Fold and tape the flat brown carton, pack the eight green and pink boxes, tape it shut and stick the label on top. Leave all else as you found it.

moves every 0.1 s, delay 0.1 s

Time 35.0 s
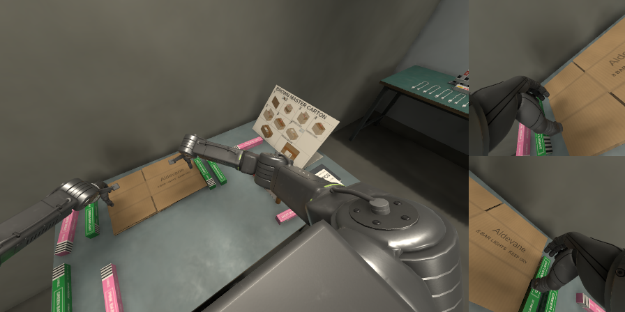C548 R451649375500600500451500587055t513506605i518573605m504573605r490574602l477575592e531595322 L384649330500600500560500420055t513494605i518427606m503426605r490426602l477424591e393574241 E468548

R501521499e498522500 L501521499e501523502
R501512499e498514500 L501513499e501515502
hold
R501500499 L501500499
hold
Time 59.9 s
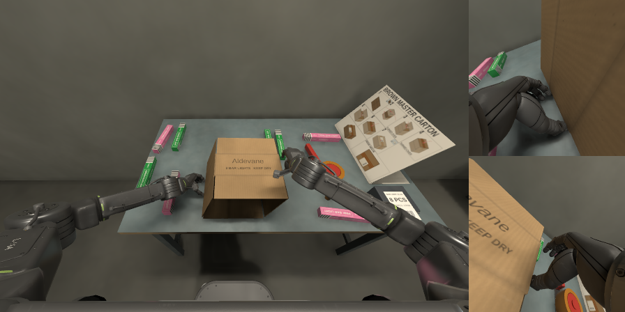C550 R552631352502595531506469595055t524505604i520572606m503574605r490574602l477575592e608597267 L466670348542591500507497400056t520496605i523429605m504427606r489426602l477424591e403593277 E500550

R486494496511485501500t500499500 L505498499500500489500t502499500i495499500
R487495497506482501500t498499500e511488498 L504498499500500491500t501499500
R486496498502479501500t497499500 L503498499500500492500t500499500
R486496498501478500500t496500500 L502498499500500493500t499499500
R484497497500478500500t495501500 L501498499500500493500t499499500
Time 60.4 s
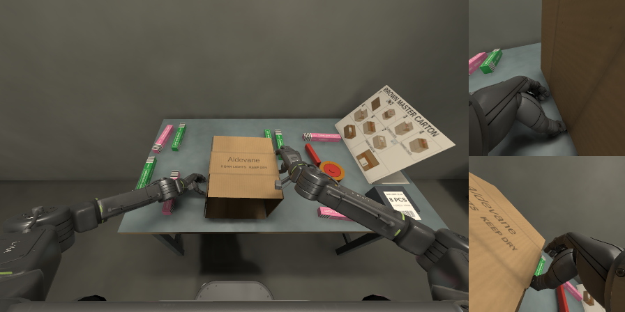C550 R546628351493589545486455588056t521504604i518573606m503574605r490574602l477575592e612594263 L469669348555583500506497400055t517495605i518427606m504427606r489427602l477424591e403594276 E500550

R481497497500478500500t494501500 L500498499500500493500
R477498497500478500500t495501500 L500498499500499492500t501500500
R475498498499480500500 L499498499500499491500
R477499499495486498500 L499498499500500492500t501500500
R482500501491492496500 L498498499500500494500r500499500
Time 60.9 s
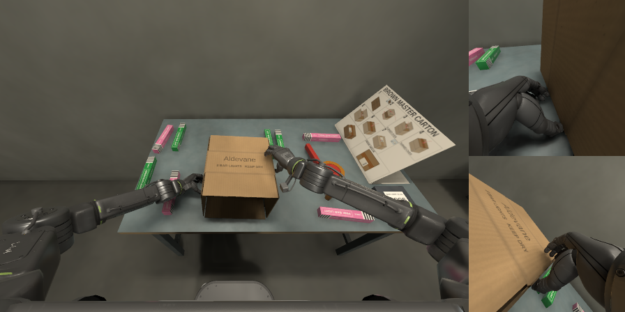C550 R536627350479589540458455579056t511505604i518573606m503574605r490574602l477575592e614588268 L469669348565576501506496400055t513494605i518427606m504427606r489427602l477424591e403594275 E500550

R489502502487497493500t502502501
R494503503486499491500
R497502501488500492500t503502500
R499503500490500494500 Lt502500500
Rm500498501
